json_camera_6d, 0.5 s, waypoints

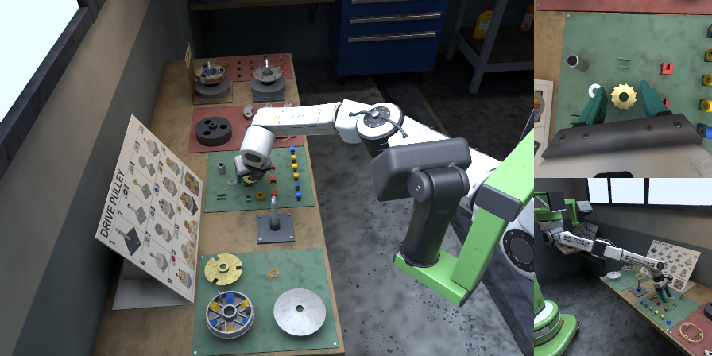R -51 -9 1316, -12 32 94, 95 -24 20, 59. Base. Camera 914, -4 -73 -68
{"arm": {"position": [-0.051, -0.009, 1.316], "rotation": [-0.285, -0.918, 0.276, 0.951, -0.236, 0.199], "gripper": 0.059}, "base": [0.000, 0.000, 0.000]}

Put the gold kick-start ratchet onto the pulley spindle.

{"arm": {"position": [-0.052, -0.009, 1.316], "rotation": [-0.285, -0.918, 0.276, 0.951, -0.236, 0.200], "gripper": 0.036}, "base": [0.000, 0.000, 0.000]}
